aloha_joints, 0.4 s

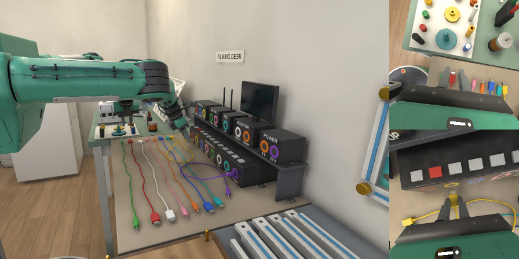R joints 89 -7 -109 66 -110 66 -98, 688 149 44, 43 0 -90, 0 -100 0, 20. L joints 97 59 -112 129 -106 99 -18, 434 342 94, 0 43 -90, 100 1 1, 23. Torso joints 619. Camera 360 -805 400, 34 89 -29, 94 -35 1
[1.698, 1.026, -1.953, 2.260, -1.845, 1.735, -0.317, 0.21, 1.551, -0.120, -1.901, 1.148, -1.917, 1.154, -1.716, 0.18, 0.619]

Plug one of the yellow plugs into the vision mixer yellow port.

[1.698, 1.026, -1.953, 2.260, -1.845, 1.735, -0.317, 0.21, 1.545, -0.130, -1.898, 1.105, -1.907, 1.146, -1.749, 0.00, 0.619]
